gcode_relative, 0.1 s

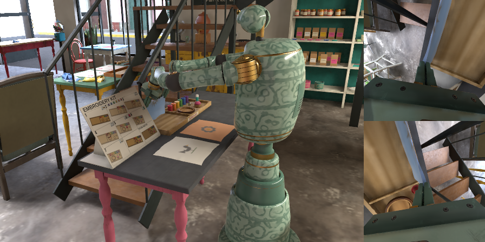R 657 -116 982, 43 -1 -90, 90 -1 43, 2. L 656 97 981, 43 0 -90, -90 1 -43, 2. Base. Camera -316 1553 1520, 43 -84 -35, -89 -45 -2

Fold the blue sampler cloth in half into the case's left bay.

T1 G91 G1 X-1.6 Y0.3 Z-4.2 A0.4 B-0.3 C0.1 S0.0
T2 G91 G1 X-2.7 Y0.5 Z-3.8 A-0.3 B-0.6 C-0.1 S0.0
